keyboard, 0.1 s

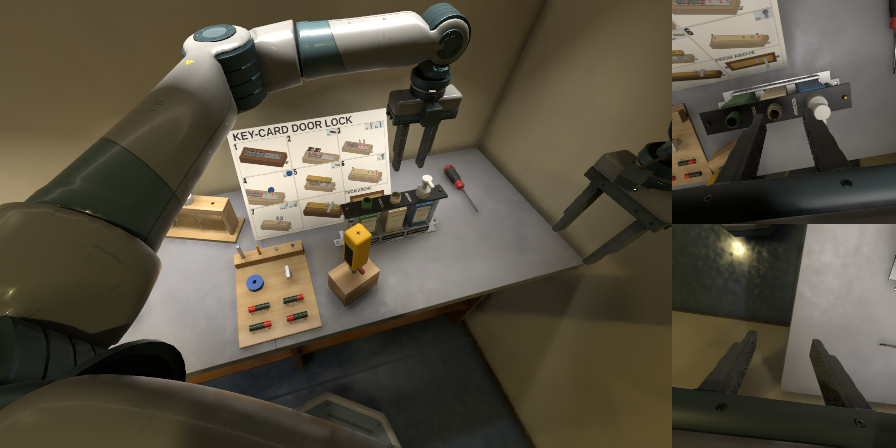R 462 446 310, -1 100 0, -26 0 97, 68. L 166 422 517, -1 100 1, 98 0 21, 47. Base. Camera 664, 0 78 62, 100 0 0

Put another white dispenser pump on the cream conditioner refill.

L> a23 r3 s1 q8
